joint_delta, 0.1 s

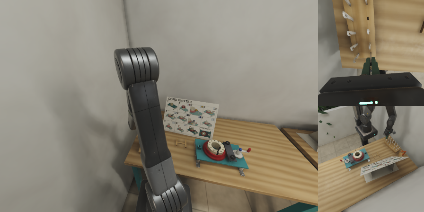R joints -33 31 116 1 32 29, 372 129 921, 0 1 -100, 6 -100 -1, 4. Torso joints 503. Base. Camera -81 10 1562, 82 8 -57, 10 -100 0

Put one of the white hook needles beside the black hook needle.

R509431491495574491497 B500500500
